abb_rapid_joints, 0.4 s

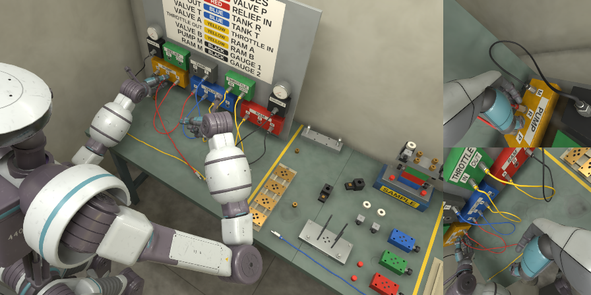R joints 49 41 -27 123 71 -85 124, 594 -66 1026, -6 93 -35, 40 -30 -87, 16, tips 22 32 153, 23 83 155, 9 55 93. L joints 35 4 0 102 -5 -65 152, 838 272 899, 97 -21 -12, 0 -50 87, 31, tips 21 -31 153, 34 -83 155, 9 -83 155. Torso joints 499. Base. Camera -68 -651 2067, 50 32 -80, 56 -83 2
T_ROB_R: MoveAbsJ [48.9,41.2,-27.2,123.0,71.1,-85.5,123.5], vmax, fine, tool0;
T_ROB_R: g_MoveTo 16.5;
T_ROB_R: Set_thumb [21.6,32.2,153.3];
T_ROB_R: Set_index [22.7,83.4,155.0];
T_ROB_R: Set_middle [8.7,54.7,93.3];
T_ROB_L: MoveAbsJ [34.9,4.2,0.0,101.6,-4.6,-65.1,152.4], vmax, fine, tool0;
T_ROB_L: g_MoveTo 31.2;
T_ROB_L: Set_thumb [21.2,-31.2,152.9];
T_ROB_L: Set_index [33.6,-82.5,154.9];
T_ROB_L: Set_middle [8.8,-83.0,154.5];
Set_torso [499.2];
Set_base [0.0,0.0,0.0];

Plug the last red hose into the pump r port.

T_ROB_R: Set_thumb [22.0,31.9,153.2];
T_ROB_R: Set_index [22.7,83.2,155.0];
T_ROB_R: Set_middle [8.6,54.6,93.6];
T_ROB_L: g_MoveTo 21.6;
T_ROB_L: Set_thumb [21.2,-35.3,153.4];
T_ROB_L: Set_index [33.6,-79.6,155.0];
T_ROB_L: Set_middle [8.8,-75.1,154.5];
Set_base [-0.1,0.0,0.0];
